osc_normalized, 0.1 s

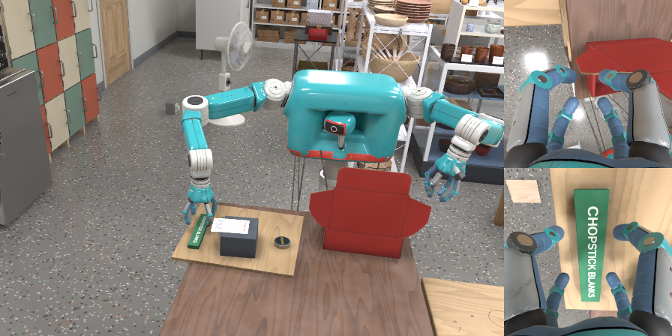R 482 -481 54, -1 -1 -100, 74 67 -1, 73, tips 0 -43 123, 45 0 123, 0 43 124, -44 0 123. L 553 235 252, -2 -26 -97, 65 -73 18, 38, tips 0 26 123, 26 0 123, 0 -26 123, -26 0 123. Base. Camera 1861 -228 940, -89 -6 -45, -8 100 4

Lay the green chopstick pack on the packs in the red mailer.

[0.013, 0.019, -0.039, 0.000, 0.000, 0.000, -0.05, 0.000, 0.000, 0.000, 0.000, 0.000, 0.000, 0.000, 0.000, 0.000, 0.000, 0.000, 0.000, 0.000, 0.000, 0.000, 0.000, 0.000, 0.000, 0.40, 0.000, 0.000, 0.000, 0.000, 0.000, 0.000, 0.000, 0.000, 0.000, 0.000, 0.000, 0.000, 0.000, 0.000, 0.000]
